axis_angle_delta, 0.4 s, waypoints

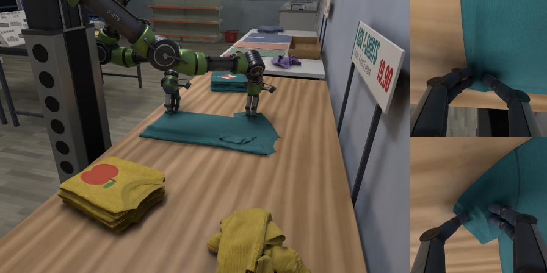R 585 209 18, 0 0 -100, -9 -100 0, 35, tips 0 -26 145, 12 26 146, -12 26 146. L 247 144 18, 0 0 -100, -1 -100 0, 17, tips 0 16 145, 12 -18 146, -12 -18 146. Base. Camera 716 -989 504, -24 86 -45, 96 28 0

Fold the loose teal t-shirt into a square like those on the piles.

right position: -0.1 -1.0 -0.4; rotation: -0.42 0.89 0.19 0.1; gripper: 2.3; thumb: 0.0 0.6 0.1; index: 0.0 -0.7 0.1; middle: 0.0 -0.7 0.1
left position: 0.0 -1.0 -0.3; rotation: -0.60 0.80 0.06 0.2; gripper: 0.4; thumb: 0.0 -0.6 0.0; index: 0.0 0.6 0.0; middle: 0.0 0.6 0.0
base: 0.0 0.0 0.0
